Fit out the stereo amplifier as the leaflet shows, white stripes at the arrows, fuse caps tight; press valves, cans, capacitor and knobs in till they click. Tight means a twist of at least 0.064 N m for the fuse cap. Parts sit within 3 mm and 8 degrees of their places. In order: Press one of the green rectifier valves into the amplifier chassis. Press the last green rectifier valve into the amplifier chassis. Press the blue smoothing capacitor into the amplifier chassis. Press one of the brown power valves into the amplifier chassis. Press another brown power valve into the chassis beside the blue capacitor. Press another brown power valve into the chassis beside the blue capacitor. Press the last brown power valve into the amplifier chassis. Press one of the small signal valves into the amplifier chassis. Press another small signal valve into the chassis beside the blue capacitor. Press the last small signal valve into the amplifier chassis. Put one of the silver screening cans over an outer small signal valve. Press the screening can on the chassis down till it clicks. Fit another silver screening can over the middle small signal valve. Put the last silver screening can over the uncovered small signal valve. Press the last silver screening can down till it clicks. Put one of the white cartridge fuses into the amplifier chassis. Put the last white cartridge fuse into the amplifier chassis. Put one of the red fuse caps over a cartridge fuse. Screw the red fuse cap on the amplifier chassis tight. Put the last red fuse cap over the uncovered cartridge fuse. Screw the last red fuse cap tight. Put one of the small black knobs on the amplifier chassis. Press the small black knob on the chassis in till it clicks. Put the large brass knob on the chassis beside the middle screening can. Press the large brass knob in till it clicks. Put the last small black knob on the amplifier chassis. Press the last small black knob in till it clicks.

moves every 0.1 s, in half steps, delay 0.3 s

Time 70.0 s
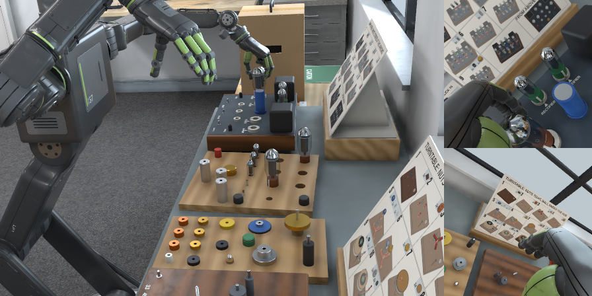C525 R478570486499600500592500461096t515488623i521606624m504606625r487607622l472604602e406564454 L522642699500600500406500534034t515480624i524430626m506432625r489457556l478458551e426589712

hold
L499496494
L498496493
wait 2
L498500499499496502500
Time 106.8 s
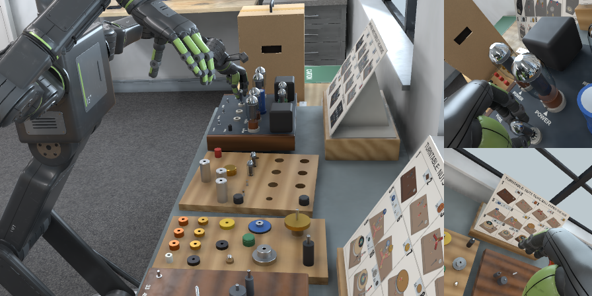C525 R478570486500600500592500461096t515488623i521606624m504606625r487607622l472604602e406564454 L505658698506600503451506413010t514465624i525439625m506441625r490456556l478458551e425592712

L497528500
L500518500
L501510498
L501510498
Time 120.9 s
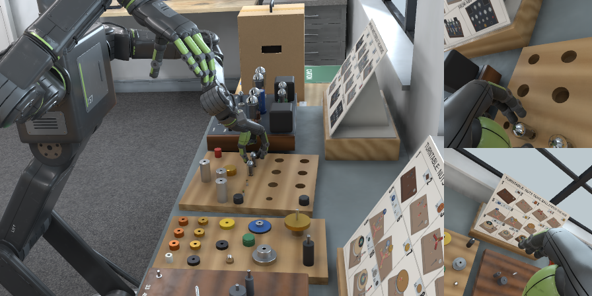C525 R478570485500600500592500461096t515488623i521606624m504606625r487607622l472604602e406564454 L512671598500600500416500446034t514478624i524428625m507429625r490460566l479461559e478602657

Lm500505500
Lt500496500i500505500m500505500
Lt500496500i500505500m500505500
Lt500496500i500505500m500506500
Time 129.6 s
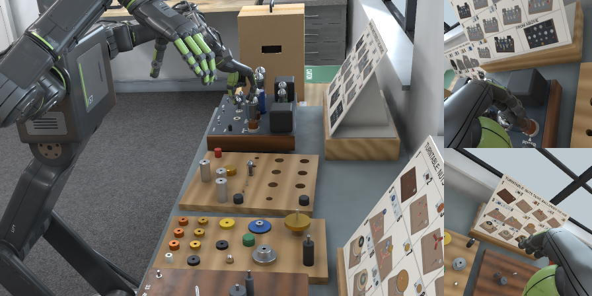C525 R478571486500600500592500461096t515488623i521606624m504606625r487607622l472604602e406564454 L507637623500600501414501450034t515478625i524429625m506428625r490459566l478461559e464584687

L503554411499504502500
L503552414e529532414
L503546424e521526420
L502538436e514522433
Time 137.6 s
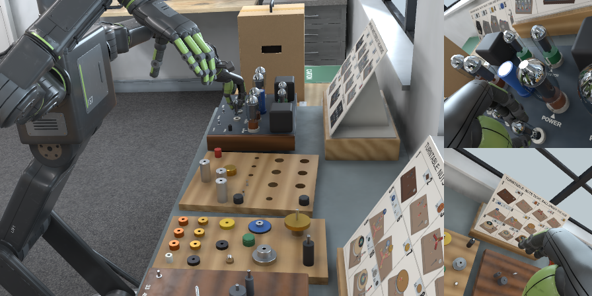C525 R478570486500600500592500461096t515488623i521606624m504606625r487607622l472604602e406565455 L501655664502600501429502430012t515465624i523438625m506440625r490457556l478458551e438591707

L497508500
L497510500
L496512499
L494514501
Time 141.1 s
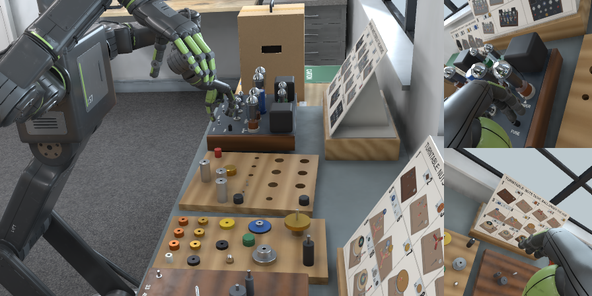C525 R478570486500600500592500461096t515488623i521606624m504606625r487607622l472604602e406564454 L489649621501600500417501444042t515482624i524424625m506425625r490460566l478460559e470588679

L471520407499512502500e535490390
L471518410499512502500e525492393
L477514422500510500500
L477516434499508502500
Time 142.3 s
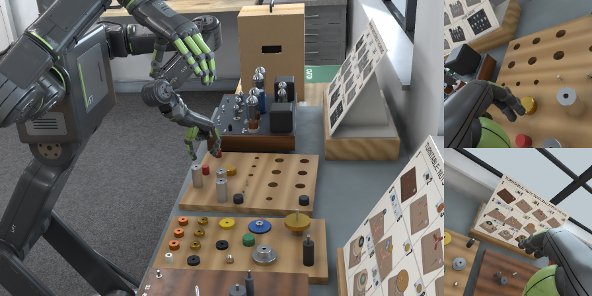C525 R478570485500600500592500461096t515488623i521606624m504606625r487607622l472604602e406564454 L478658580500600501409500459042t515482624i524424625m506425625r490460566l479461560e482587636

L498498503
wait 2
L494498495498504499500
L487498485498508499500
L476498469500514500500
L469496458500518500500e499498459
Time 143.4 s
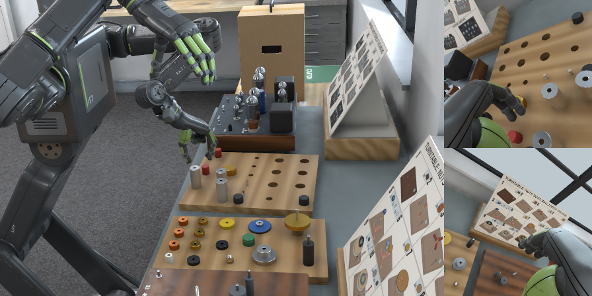C525 R478570485500600500592500461096t515488623i521606624m504606625r487607622l472604602e406564454 L473658573500600500405500469042t515482624i524424625m506425625r490460566l479461560e482586628

hold
hold
L499508502
L499518502
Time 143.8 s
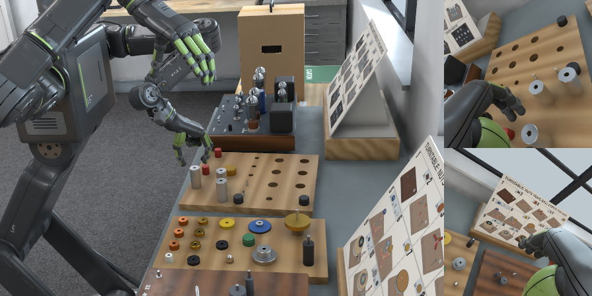C525 R478571485500600500592500461096t515488623i521606624m504606625r487607622l472604602e406564454 L471658571500600500404500472042t515482624i524424625m506425625r490460566l479461560e482587627

L499530502
L499536502
L499530502
L499516502
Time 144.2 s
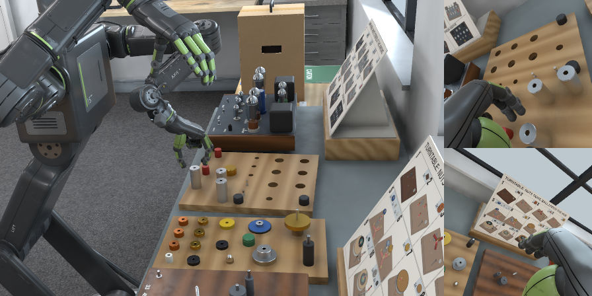C525 R478570485500600500592500461096t515488623i521606624m504606625r487607622l472604602e406564454 L471660571500600500404500472042t515482624i524424625m506425625r490460566l479461560e482588627

hold
L498500503499502502500
hold
L499498502
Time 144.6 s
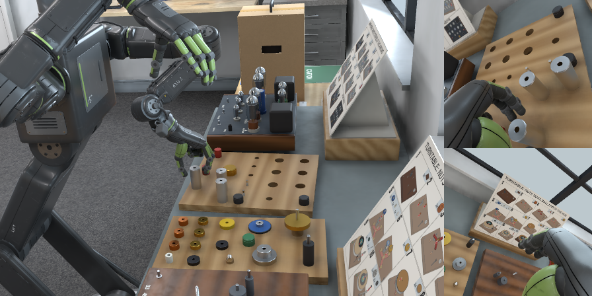C525 R478570485500600500592500461096t515488623i521606624m504606625r487607622l472604602e406564454 L471666571500600500404500472042t515482624i524424625m506425625r490460566l479461560e481592626

Lt500495500i500505500m500504500
hold
Li500505500m500504500
Lt499496500i500505500m500504500
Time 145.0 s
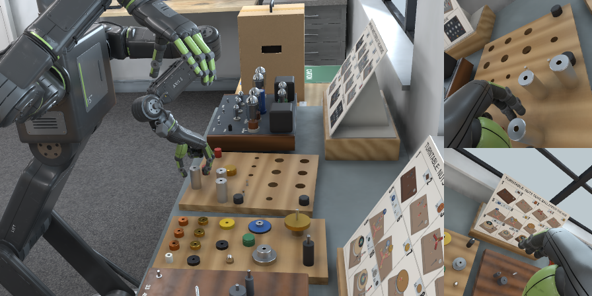C525 R478570485500600500592500461096t515488623i521606624m504606625r487607622l472604602e406564454 L471666571499600500404499473042t515482624i524424625m506425625r490460566l479461560e481592626

Li500505500m500504500
Lt500496500i500505500m500504500
Lt500496500i500505500m500504500
Lt500496500i500505500m500504500
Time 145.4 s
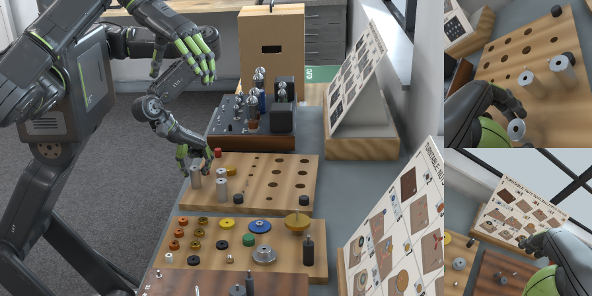C525 R478570485500600500592500461096t515488623i521606624m504606625r487607622l472604602e406564454 L471666571499600500404499473030t515476624i524432625m506431625r490460566l479461560e481592626

Lt500501500i499500500m500504500
Lt500499500i499502500m501500500
Lt501488497i499506498m500504498r500499499l500500499
Lt502477494i499511497m499508497r500500497l500500497
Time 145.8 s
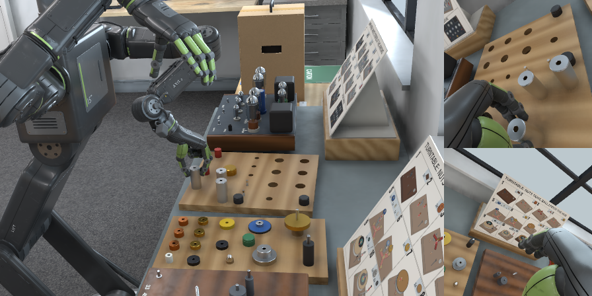C525 R478570485500600500592500461096t515488623i521606624m504606625r487607622l472604602e406564454 L471666571499600500404499473024t515474625i525436626m506435625r490460566l479461560e481592626

L498496503m499508497
L498488503t502480494i498511497m500509497r500500497l501500497
L499478507498498499500r500500497l501499498
L504464521498496499500r500500497l501499498e505474516
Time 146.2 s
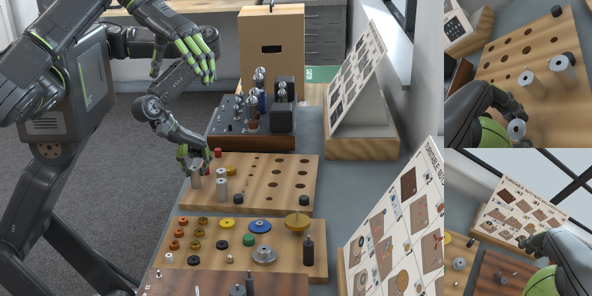C525 R478570485500600500592500461096t515488623i521606624m504606625r487607622l472604602e406564454 L471666571499600500404499473021t515472624i524437626m506436625r490460565l479460558e481592626

L509452537501494498500i498512496r500500497l500500498e503464532
L515452565500490500500e503466565
L523460591500486500500r500499497l500500498e499466593
L528466605500484500500e491466607
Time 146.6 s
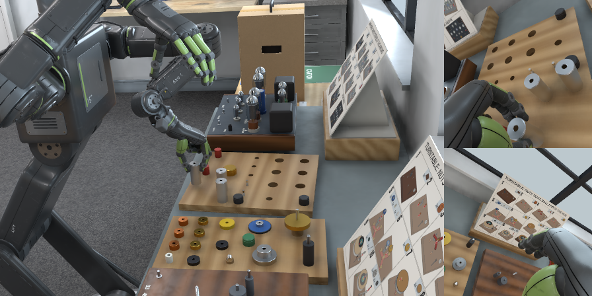C525 R478571485500600500592500461096t515488623i521606624m504606625r487607622l472604602e406564454 L472662572500600499404500471020t515471624i524437626m507436625r490460561l479460555e482589629

L526472606502484501500t502479493m499510496r500499498l500499498
L526474606502484501500t502477492i497513496m499511496r500499498
L528476605501484498500t503474491i497515495m499513495
L528476605501484498500t503473489m500513494r499499499l500499499e450482613
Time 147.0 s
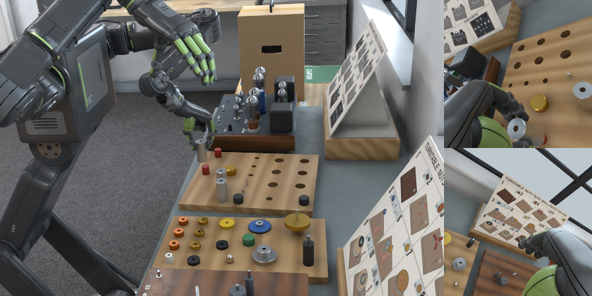C525 R478571486500600500592500461096t515488623i521606624m504606625r487607622l472604602e406564454 L477652593500600499408500461020t515471624i525437626m507436625r490459558l479460553e480580653

L528476605500484500500r499498499e438482609
L528476605500482500500t503473490e430488603
L528476605501482498500e424496598
L528476605501484498500e417504590
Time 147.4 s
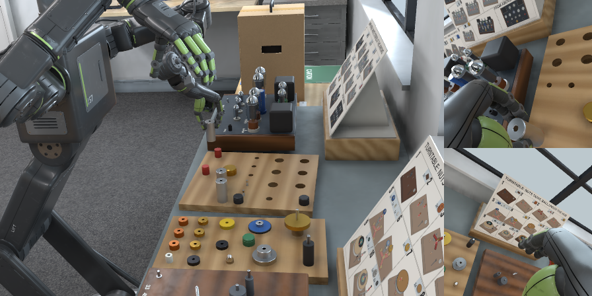C525 R478571485500600500592500461096t515488623i521606624m504606625r487607622l472604602e406564454 L483648613500600499413500452019t515471624i524437626m506436625r490459556l478459551e472578673

L528474605502484501500e415510581
L528474605502484501500e417512565
L529476606501482498500
L528480605501482498500
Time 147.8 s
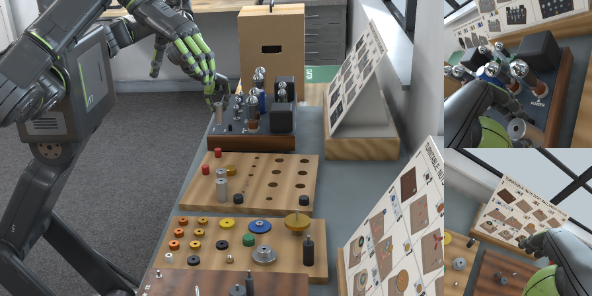C525 R478570486500600500592500461096t515488623i521606624m504606625r487607622l472604602e406564454 L489643636500600499419500441019t515471624i525437626m507436625r490457556l478458551e455577695

L528484605501482498500
L529490606501484498500
L531492607501482498500
L529494606500482500500
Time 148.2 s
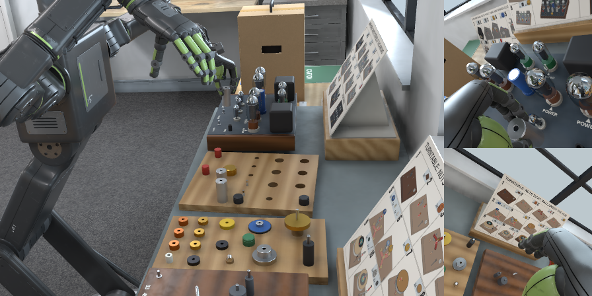C525 R478570486500600500592500461096t515488623i521606624m504606625r487607622l472604602e406564454 L496638662499600499429499430019t515471624i525437626m507436625r490457556l478458551e434582709

L527494602500484500500
L523500588501486498500
L517508566501488498500
L511514541
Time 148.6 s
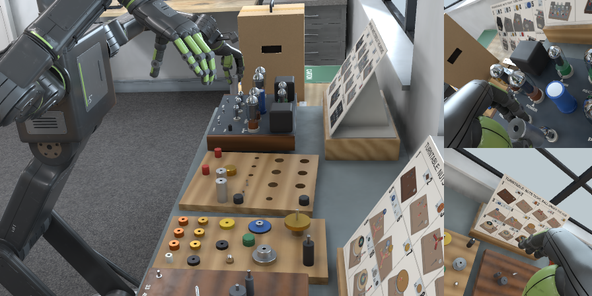C525 R478570486500600500592500461096t515488623i521606624m504606625r487607622l472604602e406564454 L501637682499600499437499422019t515471624i525437626m507436625r490457556l478458551e426585712

L504516518501498498500t502476491i497513495m499511495
L499510504t502481494i498511496m499508497
hold
hold
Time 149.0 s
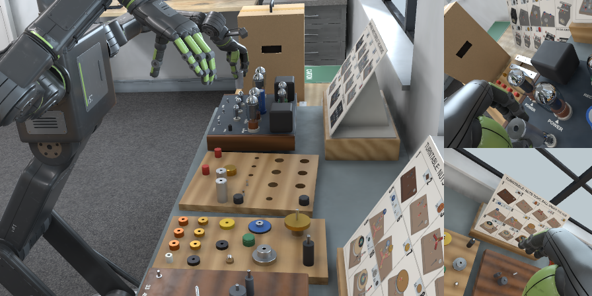C525 R478570486500600499592500461096t515488623i521606624m504606625r487607622l472604602e406564454 L506640698499600499444499417019t515471624i525437626m507436625r490457556l478458551e423587713

hold
hold
hold
L497496498
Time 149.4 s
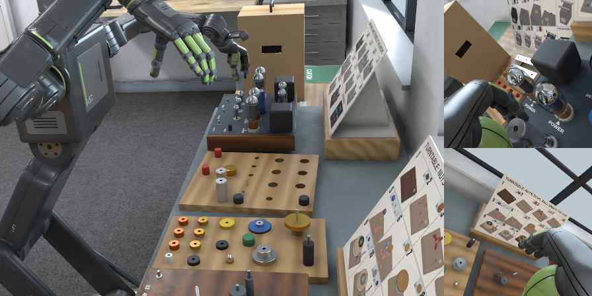C525 R478570486500600500592500461096t515488623i521606624m504606625r487607622l472604602e406564454 L506641698500600499444500417020t515472624i525437625m506436625r490457556l478458551e423587713

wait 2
L498498499
hold
L498500499502500501500t502475491i497513495m500511495
Lt502473490i497514495m500512495
L496502499502500501500
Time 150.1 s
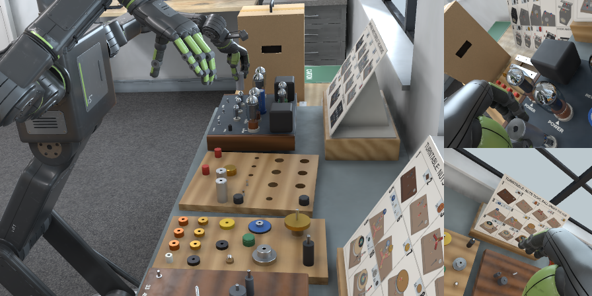C525 R478570486500600500592500461096t515488623i521606624m504606625r487607622l472604602e406564454 L506641698500600499444500417020t515472624i525437625m506436625r490457556l478458551e423587713

L496504499t503473490m499512495
L497508500
L498516499
L498522499
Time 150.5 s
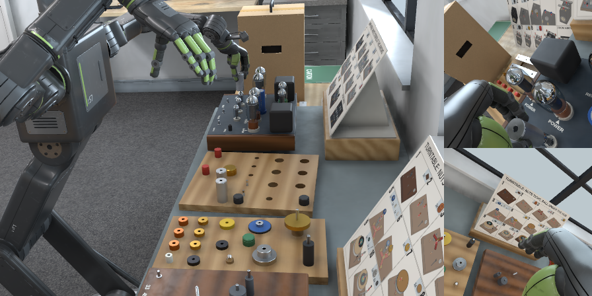C525 R478570486500600500592500461096t515488623i521606624m504606625r487607622l472604602e406564454 L506642698499600501444500417019t515471624i525437625m506436625r490457556l478458551e424587713

L498524499
L497524500
L497524500
L497524498
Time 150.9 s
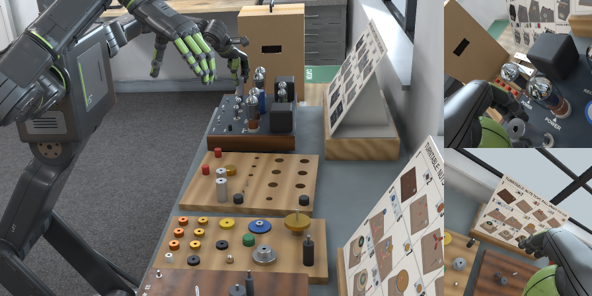C525 R478570486500600500592500461096t515488623i521606624m504606625r487607622l472604602e406564454 L506646698499600501444500417019t515471624i525437625m506436625r490457556l478458551e424587713

L497524498
L498520499
L497514500
L497510500
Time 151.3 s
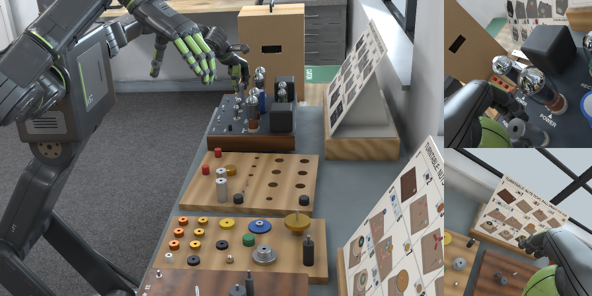C525 R478570486500600500592500461096t515488623i521606624m504606625r487607622l472604602e406564454 L506652698499600501444500417019t515471624i525437625m506436625r490457556l478458551e425588713

L496510499t503472489i497515494m500513494
L496514499t504468487i497517494m500515493
L497520500t504465485i496519493m500517493
L496522499t505463483m499517492
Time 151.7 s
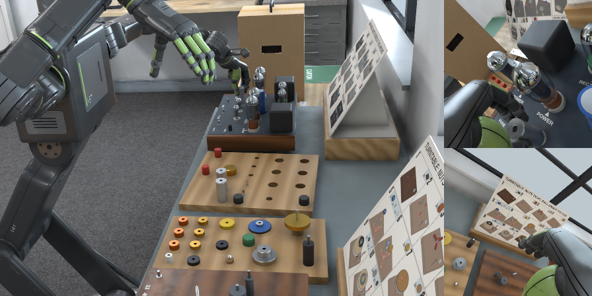C525 R478570486500600500592500461096t515488623i521606624m504606625r487607622l472604602e406564454 L505654698500600501444501417019t515471624i524438625m506436625r490457556l478458551e425588712

L496526499
L496532499
Re502500501 L494534501e510494497
L496526499e508492496
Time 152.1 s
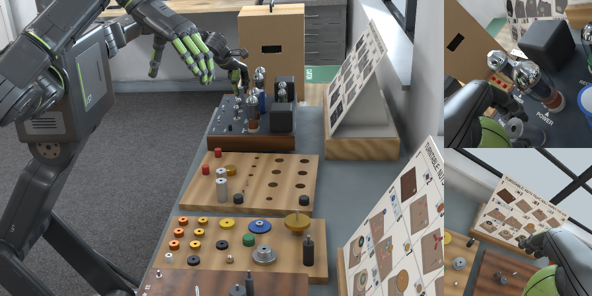C525 R477570485500600500592500461096t515488623i521606624m504606625r487607622l472604602e406564454 L505655698501600501444502417018t513470624i523437625m505436624r490457556l478458551e425588712

Le506498499
L494504501t505465484i497521492
L494496501
L496492502
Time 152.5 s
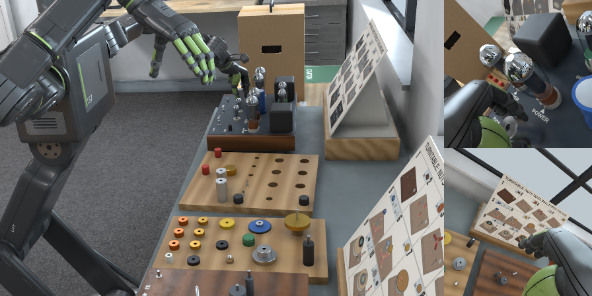C525 R478570486500600500592500461096t515488623i521606624m504606625r487607622l472604602e406564454 L506658698500600501444501417018t513470623i523437626m504436624r490457556l478458551e427587712

hold
hold
hold
hold
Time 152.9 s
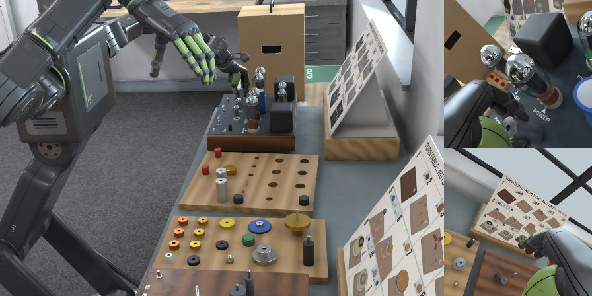C525 R478570486500600499592500461096t515488623i521606624m504606625r487607622l472604602e406564454 L505658698499600501444500417018t513470624i524437626m504436624r490457556l478458551e426587712

L498496499
Lt502481494i498510497m501509497
Lt501500500i500501500m500501500
Lt500502500i500498500m500498500
Lt500504500i500496500m499496500
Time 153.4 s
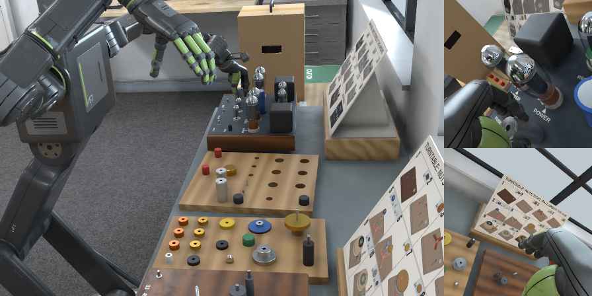C525 R478570486500600499592500461096t515488623i521606624m504606625r487607622l472604602e406564454 L505658698499600501444500417019t513470624i524437626m505435625r490457556l478458551e426587712

Lt500509500i500489500m500490500r500501502l500501501
Lt501509500i499489499m501489500r501503503l501503503
Lt501506500i499494499m502496500r500502506l500501504
Lt501501500r500501504l501501503
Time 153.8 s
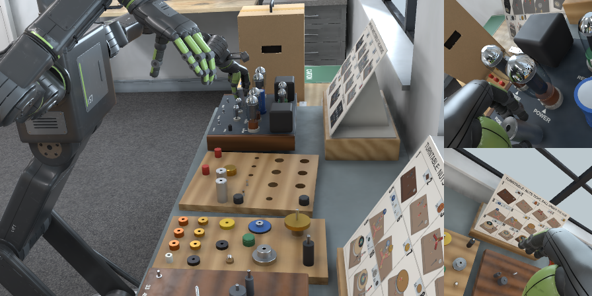C525 R478570486500600499592500461096t515488623i521606624m504606625r487607622l472604602e406564454 L505658698499600501444500417026t513474624i525434626m504432625r490457556l478458551e426587712

L497492500i500501500l500499504
L497484500r500500502l501501504
L497478500r500500502l501501504
L498476499r500500502
